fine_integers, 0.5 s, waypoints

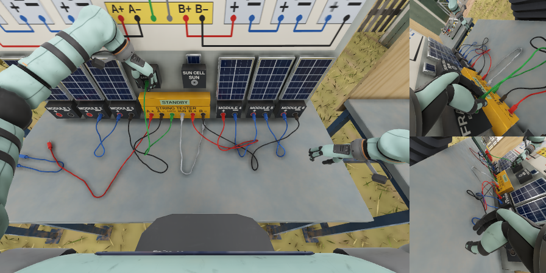R 348 -411 89, 13 -6 -99, 42 91 0, 26, tips 12 20 104, 18 58 105, 3 58 105. L 554 207 250, 12 21 -97, 0 98 21, 6, tips 14 -32 104, 19 -48 106, 9 -51 106. Base. Head 0 54. Camera 71 0 632, 57 0 -82, 0 -100 0
34825,-41082,8911,6482,29283,-485,2599,1250,1985,10443,1765,5844,10486,302,5843,10535,55448,20696,24981,216,30074,3145,555,1393,-3166,10387,1859,-4831,10581,851,-5131,10637,0,0,0,-10,9442

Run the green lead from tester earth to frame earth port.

36248,-33613,10172,5741,29845,-304,1244,1305,2738,10344,1765,5444,10486,352,5379,10487,55508,20529,25445,200,30070,3155,898,1419,-2936,10428,1870,-5040,10585,884,-5330,10665,-26,-8,0,-17,9437
